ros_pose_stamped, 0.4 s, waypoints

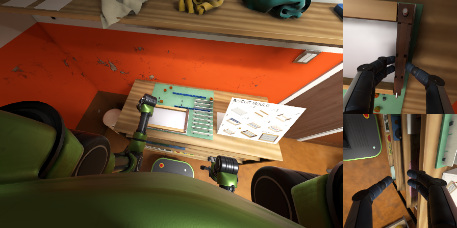R 187 -221 878, 38 0 -93, 93 0 38, 31, tips 0 -25 145, 12 24 147, -12 24 147. L 471 269 862, 9 -6 -99, 1 100 -6, 18, tips 0 19 144, 12 -17 146, -12 -16 147. Base. Camera 93 11 1662, 45 8 -89, 18 -98 0
right_pose: {position: {x: 0.1868, y: -0.2214, z: 0.8784}, orientation: {x: 0.693, y: 0.695, z: 0.136, w: 0.137}}
right_gripper: {position: 0.0310}
right_thumb: {thumb_x: 0.0000, thumb_y: -0.0246, thumb_z: 0.1452}
right_index: {index_x: 0.0115, index_y: 0.0235, index_z: 0.1468}
right_middle: {middle_x: -0.0115, middle_y: 0.0235, middle_z: 0.1468}
left_pose: {position: {x: 0.4709, y: 0.2693, z: 0.8615}, orientation: {x: 0.005, y: 0.999, z: -0.028, w: 0.045}}
left_gripper: {position: 0.0179}
left_thumb: {thumb_x: 0.0000, thumb_y: 0.0185, thumb_z: 0.1444}
left_index: {index_x: 0.0115, index_y: -0.0166, index_z: 0.1464}
left_middle: {middle_x: -0.0115, middle_y: -0.0165, middle_z: 0.1465}
base: {forward: 0.0000, left: 0.0000, turn_left: 0.000}

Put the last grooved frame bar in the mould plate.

right_pose: {position: {x: 0.1869, y: -0.2214, z: 0.8784}, orientation: {x: 0.693, y: 0.695, z: 0.136, w: 0.137}}
right_gripper: {position: 0.0312}
right_thumb: {thumb_x: 0.0000, thumb_y: -0.0249, thumb_z: 0.1452}
right_index: {index_x: 0.0115, index_y: 0.0239, index_z: 0.1469}
right_middle: {middle_x: -0.0115, middle_y: 0.0239, middle_z: 0.1469}
left_pose: {position: {x: 0.4708, y: 0.2693, z: 0.8632}, orientation: {x: 0.005, y: 0.999, z: -0.028, w: 0.045}}
left_gripper: {position: 0.0253}
left_thumb: {thumb_x: 0.0000, thumb_y: 0.0210, thumb_z: 0.1447}
left_index: {index_x: 0.0115, index_y: -0.0209, index_z: 0.1467}
left_middle: {middle_x: -0.0115, middle_y: -0.0208, middle_z: 0.1468}
base: {forward: -0.0001, left: -0.0001, turn_left: 0.000}
